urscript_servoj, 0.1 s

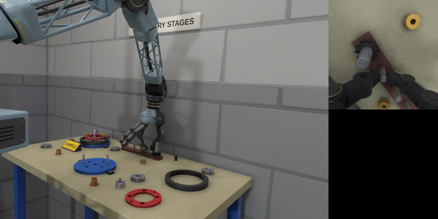R joints 31 56 27 86 -27 48 -122, 789 -167 50, -4 6 -100, -59 81 7, 7, tips 0 -16 176, 30 124 158, 0 14 178, -30 124 158. Torso joints 585. Base. Camera -239 -569 348, 94 31 -11, 32 -95 5
servoj([0.5451, 0.9804, 0.4702, 1.4934, -0.4638, 0.8330, -2.1231])
rq_move(243)
set_thumb([0.000, -0.016, 0.176])
set_index([0.030, 0.124, 0.158])
set_middle([0.000, 0.014, 0.178])
set_ring([-0.030, 0.124, 0.158])
set_torso([0.585])
set_base([0.000, 0.000, 0.0000])

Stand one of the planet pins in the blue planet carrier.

rq_move(255)
set_thumb([0.000, -0.008, 0.172])
set_index([0.030, 0.117, 0.164])
set_middle([0.000, 0.001, 0.172])
set_ring([-0.030, 0.117, 0.164])
set_base([0.000, 0.000, 0.0001])
